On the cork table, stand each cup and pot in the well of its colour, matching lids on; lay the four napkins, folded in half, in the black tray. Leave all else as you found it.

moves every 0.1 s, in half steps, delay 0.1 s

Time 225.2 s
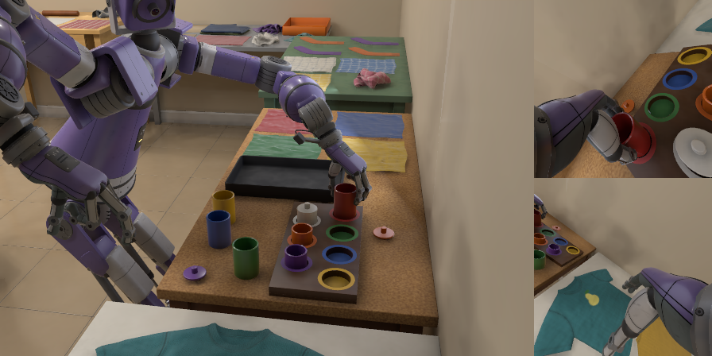C526 R432603427500600500599500483096t515488623i524605624m506606625r490540566e384532493 L548664563500600500419500558051t515489625i524423626m506425626r490457556e503608649

hold
hold
hold
L500502500
L500506500
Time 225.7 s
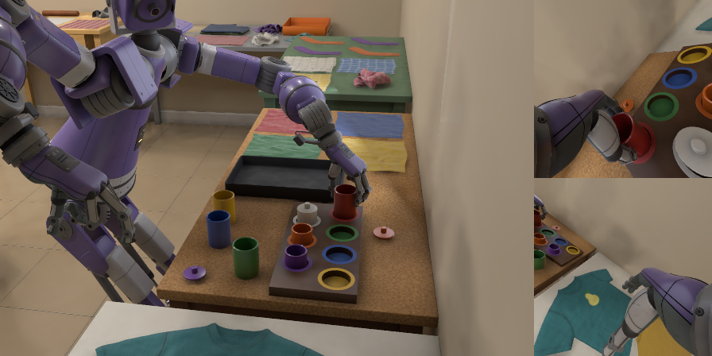C526 R432603427500600500599500483096t515488623i524605624m506606625r490540566e384532493 L548665563500600500419500558051t515489625i524423626m506425626r490457556e503608649

L500508500
L500508500
L500506500
L500506500
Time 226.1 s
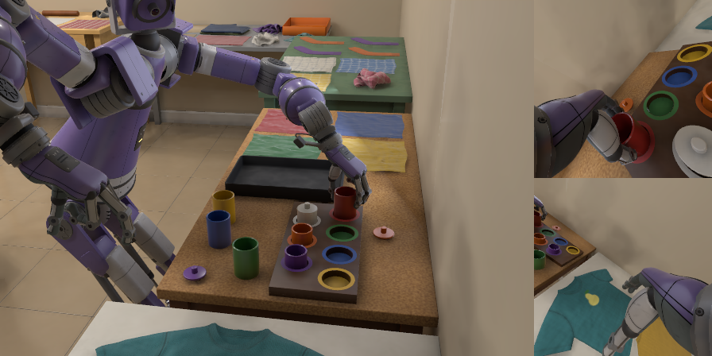C526 R432603427500600500599500483096t515488623i524605624m506606625r490540566e384532493 L548666563500600500419500558051t515489625i524423626m506425626r490457556e503609649

L500504500
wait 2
L500502500t501491499i500504499m500504499
Lt499500500i500500501m500501500
Lt500501500i500499500m500499500
Lt500501500i500498500m500498500
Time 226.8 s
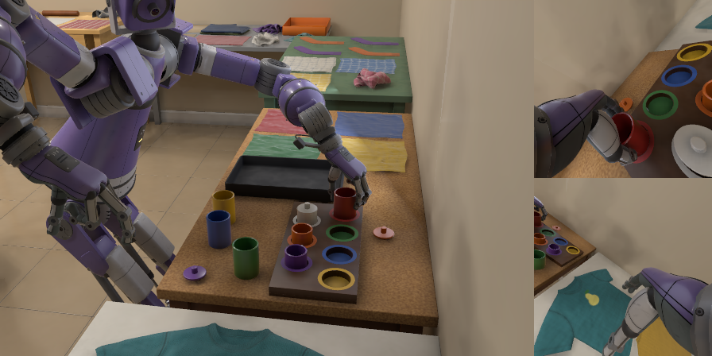C526 R432603427500600500599500483096t515488623i524605624m506606625r490540566e384532493 L548667563500600500419500558053t515491624i524422626m506424626r490457556e503609649

Lt500501500i500497500m500497500
Lt500502500i500497500m500497500
Lt500507500i500491500m500488500r500501503
Li500490500m500488500r500502506
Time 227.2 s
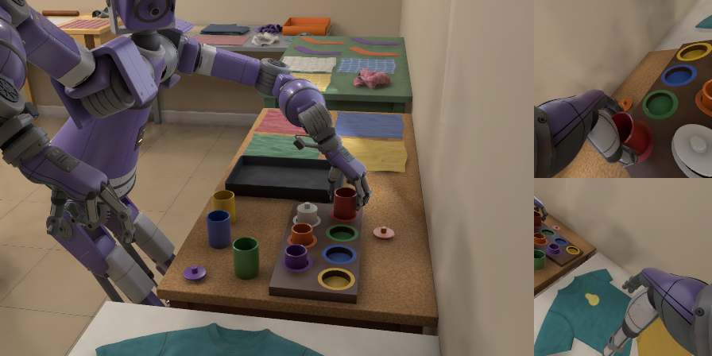C526 R432603427500600500599500483096t515488623i524605624m506606625r490540566e384532493 L548667563500600500419500558058t515493624i524419626m506421626r490457556e503609649

Lt500504500r500502507
Lt501500500r500501506
L500494500
L500484500t500499500r500500502
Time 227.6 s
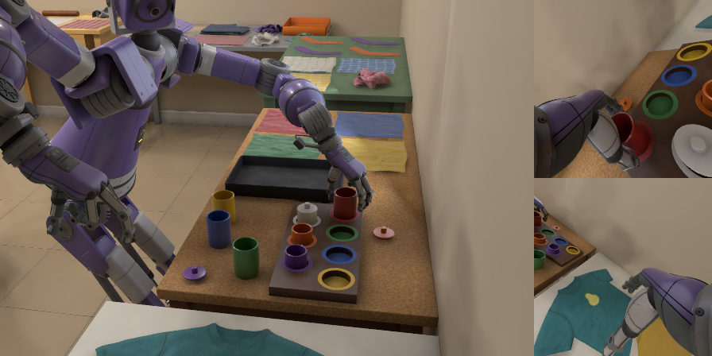C526 R432603427500600500599500483096t515488623i524605624m506606625r490540566e384532493 L548667563500600500419500558073t515497624i524410626m506410626r490460564e503609649

L500470500e508478503
L500454500r500500501
L500442503
L500438507
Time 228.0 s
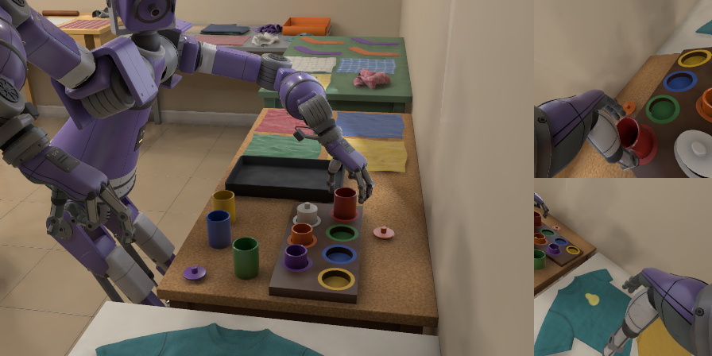C526 R432603427500600500599500483096t515488623i524605624m506606625r490540566e384533493 L548658564500600500419501558072t515497624i524410626m506410626r490460566e504604650

L498444523
L495454546500504500500
L495464571502506501500
L493474587502506501500e480478580
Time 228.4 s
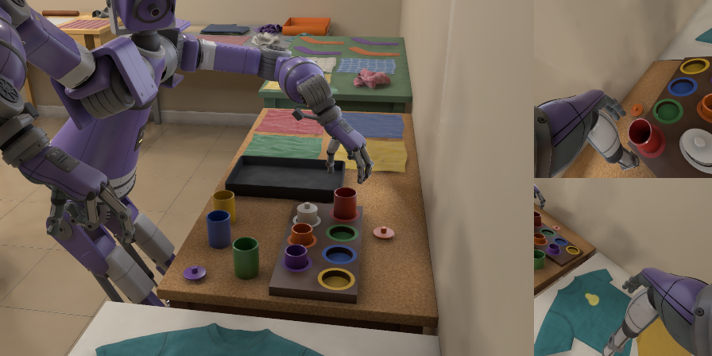C526 R432603427500600500599500483096t515488623i524605624m506606625r490540566e384533493 L547649570501600500420501560072t515497624i524410626m506410626r490460566e504601655

L492478594500506500500e473478587
L491482596499508502500
L493482597499508502500
L493482597500508500500
